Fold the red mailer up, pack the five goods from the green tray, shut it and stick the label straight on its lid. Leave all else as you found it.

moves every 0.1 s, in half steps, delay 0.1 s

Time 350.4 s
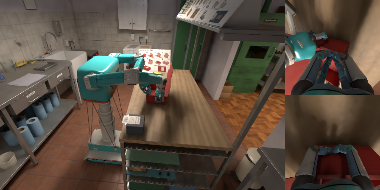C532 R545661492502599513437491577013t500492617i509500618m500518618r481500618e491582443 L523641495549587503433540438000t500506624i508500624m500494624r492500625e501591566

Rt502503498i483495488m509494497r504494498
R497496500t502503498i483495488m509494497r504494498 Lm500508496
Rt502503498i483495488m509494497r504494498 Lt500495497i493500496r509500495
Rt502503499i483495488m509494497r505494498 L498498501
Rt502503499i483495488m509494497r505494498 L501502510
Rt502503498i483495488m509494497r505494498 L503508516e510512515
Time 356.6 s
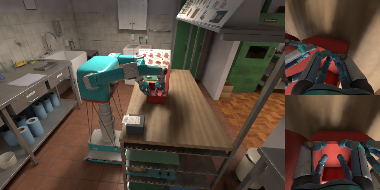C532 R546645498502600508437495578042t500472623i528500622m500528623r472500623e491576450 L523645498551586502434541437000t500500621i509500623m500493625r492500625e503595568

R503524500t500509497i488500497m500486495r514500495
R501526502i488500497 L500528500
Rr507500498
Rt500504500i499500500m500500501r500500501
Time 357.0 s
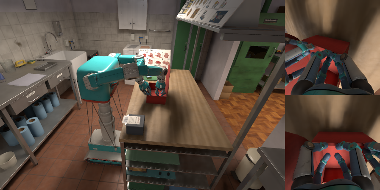C532 R547646497503600507438496578026t500476620i518500619m500515619r485500619e491576449 L523645498551586503434541437000t500500621i509500623m500493625r492500625e503595568

Rt500495504i511500505m500513505r487500505
Rt500494504i511500504
Rt500494505i511500504
R498524504t500494504i511500504m500505501
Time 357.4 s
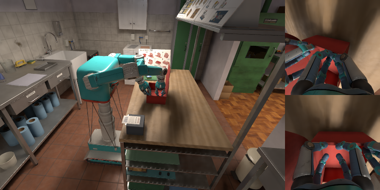C532 R546646498504600507438496578036t500475621i520500620m500525623r475500623e490575449 L523645498551586503434541437000t500500621i509500623m500493625r492500625e503595568

Ri511500504r498500500
Ri511500504 L498510507t500502501i492500497m500510495r509500495
Rt500494503i512500504 L496472520502500509500t500521506i511500502m500489501r489500501
Rt500493503i513500504 L500444543501500510500t500539505i534500501m500464501r464500501
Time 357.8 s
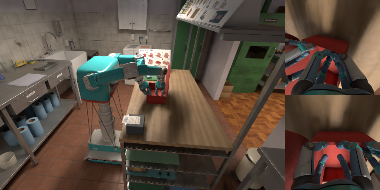C532 R546645498503600508438496578040t500474622i522500621m500528623r472500623e490575449 L523645499550587503433540437000t500502622i510500624m500493625r491500625e503594569

Ri514500504 L509446574496502511500t500546502i540500500m500454499r458500499
R498508501t500492503i515500504e500500500 L514466596495502515500t500532498i536500498m500461497r463500497
R493468498i516500504e492480497 L518474603494500518500t500520496
R483438480506498500500i514500503e477466470 L517474602494500518500r490500498
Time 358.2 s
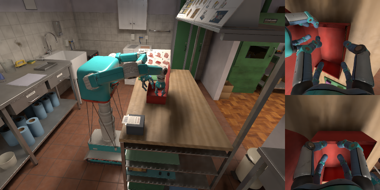C532 R546643498501600508438495578046t500468625i533500625m500528623r472500623e489573450 L525634519540592499429530437086t500549624i550500624m500450624r450500624e510589591

R467430447510500496500t500502499i500500499 L511474601496500517500t500505499m500496499
R456444424513500494500t500505498i492500498 L508476601496502514500
R455458417513500494500i491500498 L511480601496502514500
R455462417513500494500e433484407 L511482604498500513500
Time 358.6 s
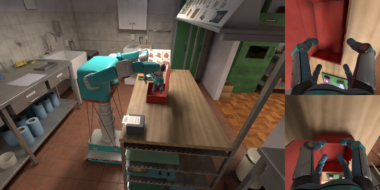C532 R539632486505599515437491577044t500470624i532500624m500528623r472500623e482567436 L528630538530595495425521437095t500554623i554500623m500446623r446500623e511589610

R454460416513500494500i497500499e426488414 L508480604496500511500
R461466430510500494500 L507480603496500511500
R480484467i499500500 L508484604499500511500
R496496495 L509484606498500510500
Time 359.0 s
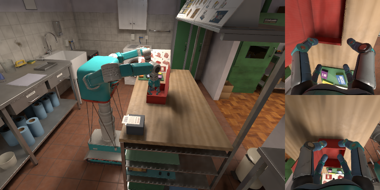C532 R531625470510597524437488577042t500472624i528500623m500528623r472500623e467565418 L530626561522597493424512436095t500554623i554500623m500446623r446500623e506590632

L509484606496500511500
L508482604496500511500
L507482603498500510500
L508484604499500511500
